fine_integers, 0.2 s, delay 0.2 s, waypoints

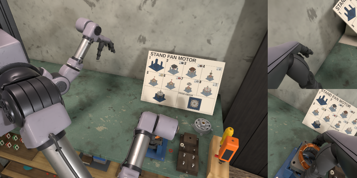R 423 -324 104, -4 17 -98, 91 42 3, 78, tips 15 0 125, 25 93 126, 5 93 126, -12 43 56, -28 40 51. L 596 177 235, 0 0 -100, -100 0 0, 96, tips 15 12 123, 26 -105 124, 5 -106 125, -16 -106 122, -40 -102 103. Base. Camera -51 -602 810, 58 50 -64, 66 -75 2
42311,-32416,10370,-16185,-25359,-1836,7818,1503,-44,12547,2467,9264,12580,500,9284,12552,-1180,4324,5598,-2767,3980,5090,59649,17736,23526,22211,-22213,-10,9600,1502,1196,12309,2592,-10541,12444,500,-10617,12530,-1612,-10638,12166,-3972,-10202,10318,0,0,0

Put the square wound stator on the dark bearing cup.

42412,-32394,9060,-16200,-25373,-1815,6340,1851,3783,12341,2268,7275,12579,500,7469,12322,-1155,4192,5615,-2746,3987,5083,59704,17709,23552,22213,-22215,1,9600,1500,1196,12309,2592,-10541,12444,500,-10618,12530,-1612,-10638,12166,-3972,-10202,10318,6,14,-2
